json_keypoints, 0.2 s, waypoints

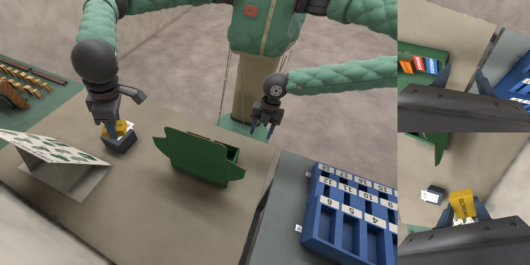R 969 -200 367, 9 -15 -98, 84 54 0, 44. L 640 180 162, 22 1 -98, -1 100 0, 56. Base. Camera 1186 187 781, -56 -30 -77, -43 90 -3
{"right": {"points": [958.3, -182.3, 485.3, 942.5, -217.4, 367.2, 996.1, -182.8, 367.0]}, "left": {"points": [613.0, 179.2, 278.9, 639.3, 218.1, 162.1, 639.9, 141.8, 161.7]}, "base": [0.0, 0.0, 0.000]}

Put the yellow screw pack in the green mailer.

{"right": {"points": [890.0, -151.5, 522.2, 885.5, -187.7, 404.1, 924.9, -143.5, 403.9]}, "left": {"points": [613.0, 179.4, 278.7, 639.4, 218.8, 162.0, 640.0, 141.8, 161.5]}, "base": [0.1, 0.0, 0.000]}
